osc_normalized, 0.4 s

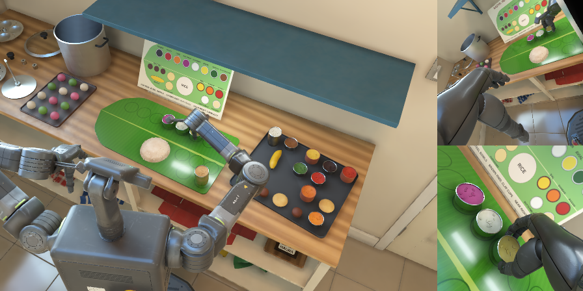R 657 -126 36, 1 0 -100, 100 6 1, 48, tips 13 14 125, 24 76 126, 6 77 125, -10 43 56, -22 42 51. L 225 158 324, 0 0 -100, -100 0 0, 96, tips 15 12 123, 21 -106 124, 4 -106 125, -13 -107 122, -28 -104 102. Base. Camera -357 -304 1307, 60 5 -80, 11 -99 3

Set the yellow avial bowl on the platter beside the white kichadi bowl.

[-0.002, 0.000, -0.011, -0.002, 0.007, -0.001, -0.14, -0.002, -0.086, 0.007, 0.006, 0.055, 0.006, 0.000, 0.054, 0.008, 0.000, 0.000, 0.000, 0.000, 0.000, 0.000, 0.000, 0.000, 0.000, 0.000, 0.000, 0.000, -1.00, 0.000, 0.000, 0.000, 0.000, 0.000, 0.000, 0.000, 0.000, 0.000, 0.000, 0.000, 0.000, 0.000, 0.000, 0.000, 0.000, 0.000, 0.000]
